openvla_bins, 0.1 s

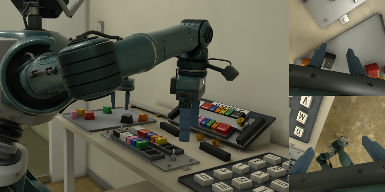R 101 72 796, -3 98 20, -29 18 -94, 110. L -103 45 1505, -4 98 20, -98 -7 16, 47. Base. Camera 435, 3 -98 -19

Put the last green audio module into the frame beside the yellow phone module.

128 128 128 128 128 128 255 121 124 148 126 141 131 110 128 128 128
